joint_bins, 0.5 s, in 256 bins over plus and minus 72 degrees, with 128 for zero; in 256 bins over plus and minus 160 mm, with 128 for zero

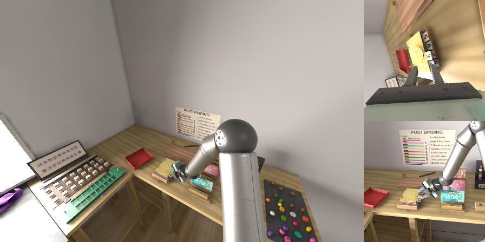R joints 11 31 18 127 -39 -24 96, 572 128 91, 61 42 -67, -52 -42 -74, 34. Torso joints 475. Base. Camera 23 138 736, 88 -11 -46, -12 -99 0

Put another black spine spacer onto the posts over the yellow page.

80 121 87 130 182 128 84 78 128 128 128 128
